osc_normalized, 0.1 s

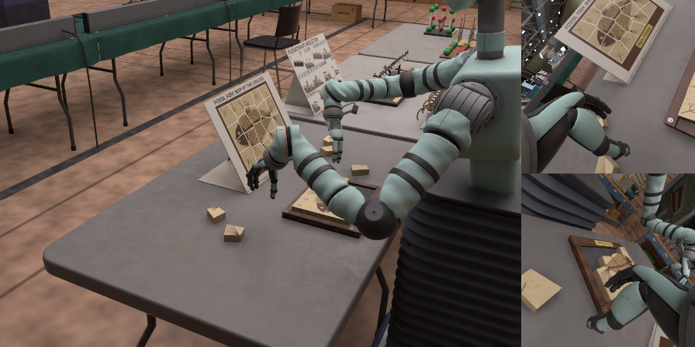R 455 -72 76, 0 1 -100, -45 89 1, 55, tips 12 6 104, 17 73 106, 3 73 105. L 521 304 103, 0 0 -100, -94 34 -1, 56, tips 13 -5 105, 18 -73 105, 3 -74 106. Base. Camera -55 1443 771, 41 -80 -44, -88 -47 2

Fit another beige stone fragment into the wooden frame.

[0.061, -0.125, 0.001, -0.004, -0.001, 0.068, -0.36, 0.000, 0.000, 0.000, 0.000, 0.000, 0.000, 0.000, 0.000, 0.000, 0.000, 0.000, 0.000, 0.000, 0.000, 0.000, -0.38, 0.000, 0.000, 0.000, 0.000, 0.000, 0.000, 0.000, 0.000, 0.000, 0.000, 0.000, 0.000]
